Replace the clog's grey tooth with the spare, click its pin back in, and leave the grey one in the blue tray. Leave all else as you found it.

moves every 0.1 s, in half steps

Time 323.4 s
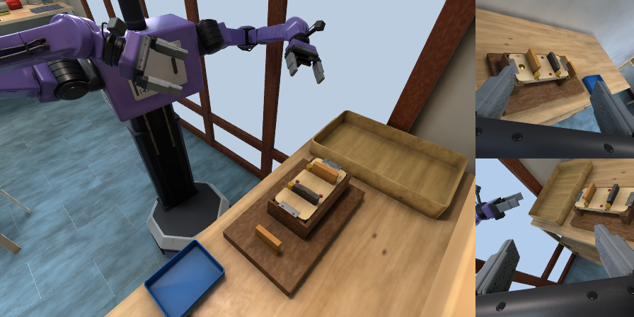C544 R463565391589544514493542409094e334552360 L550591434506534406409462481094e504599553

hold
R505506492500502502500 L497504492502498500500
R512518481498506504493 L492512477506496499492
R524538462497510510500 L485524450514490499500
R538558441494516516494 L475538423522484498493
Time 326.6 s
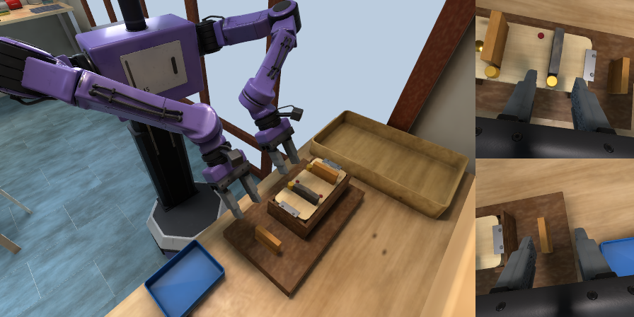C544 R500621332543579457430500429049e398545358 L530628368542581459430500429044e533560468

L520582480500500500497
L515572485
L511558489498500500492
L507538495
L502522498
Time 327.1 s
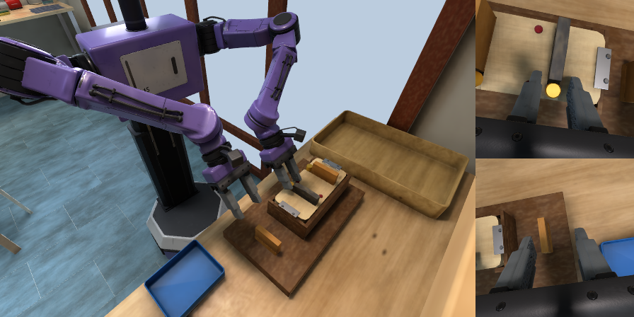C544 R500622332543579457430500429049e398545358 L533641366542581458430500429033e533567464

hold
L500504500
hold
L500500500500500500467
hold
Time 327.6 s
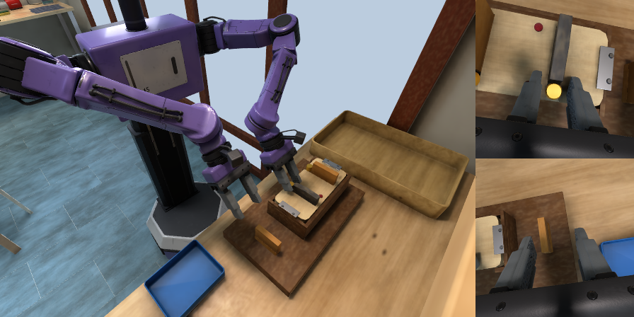C544 R500622332543579457430500429049e398545358 L534642365542580458430500429026e533567463

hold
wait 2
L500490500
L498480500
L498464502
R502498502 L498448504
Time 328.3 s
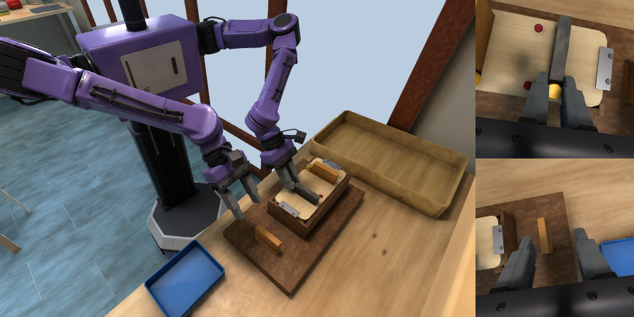C544 R500622332543579458430500429049e398545358 L534641365542581459430500429019e533567464

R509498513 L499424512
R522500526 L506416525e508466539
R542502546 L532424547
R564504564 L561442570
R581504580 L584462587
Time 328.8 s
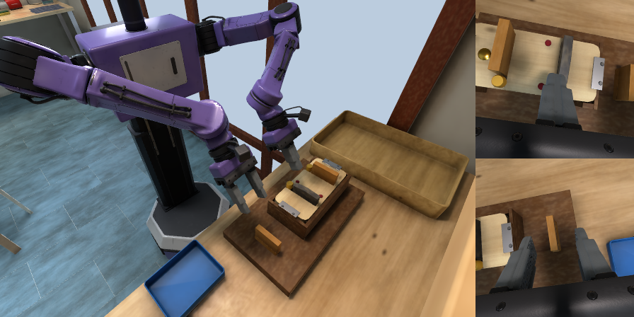C544 R504622337543579458430500429049e403546360 L536627371542580458430500429000e535561472

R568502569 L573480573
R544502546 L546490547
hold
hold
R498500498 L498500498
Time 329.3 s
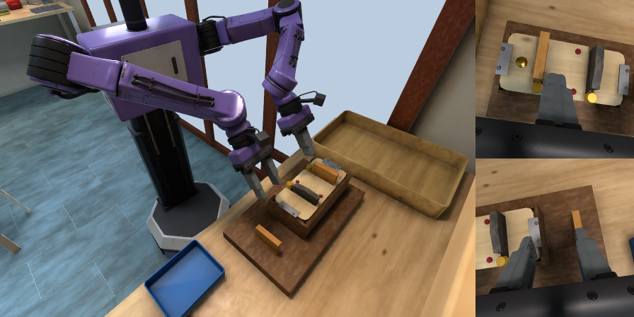C544 R513622346543579457430500429049e411547365 L546624380542580458430500429000e538561484

hold
hold
R493498493500500500497 L490504495500500500510
R482498482 L476510482500500500526
R463498462498500498500 L451520465
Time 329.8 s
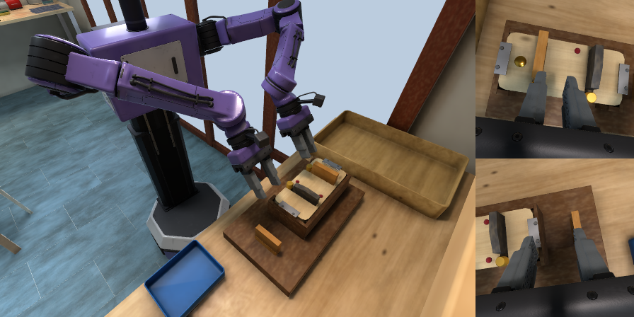C544 R513622346543579457430500429046e411547364 L545624380542580458430500429023e538561482

R451498447 L435530449500500500515
R442498438 L427544443
R440496436498500498500 L431554441
R447496445 L452562453
R458496458498500498500 L477562466
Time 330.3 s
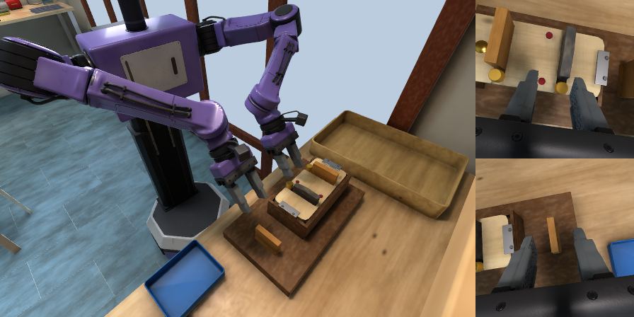C544 R503622336544578457430500429046e401546359 L534631370542581458430500429041e534563469

R474498475 L498558478
L507550487500500500492
L509536493
L504522496
hold
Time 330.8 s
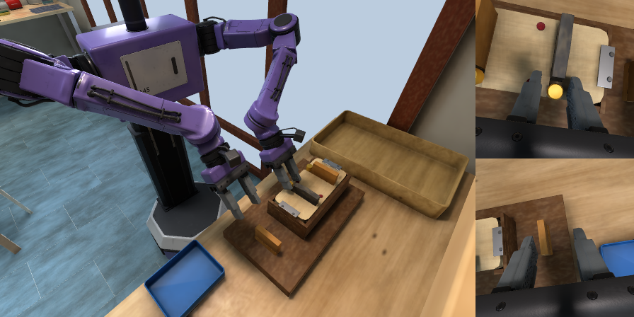C544 R499621332545578456430500429046e397546357 L533642366542581459430500429033e533567464

hold
hold
R500500500 L500500500500500500467
hold
hold
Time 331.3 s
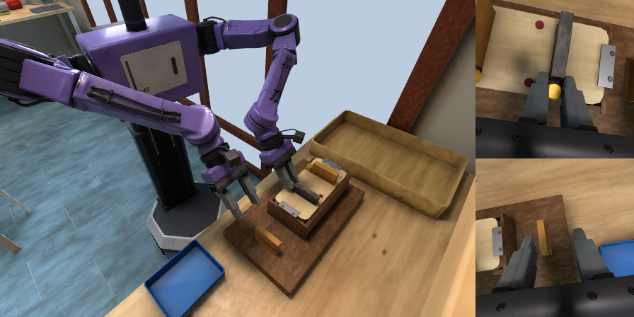C544 R499621331545578456430500429046e397546357 L533642366542581459430500429019e533568464

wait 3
L498484504
L495466506
L493432511
R502498502 L494410522
R509500511 L520406542
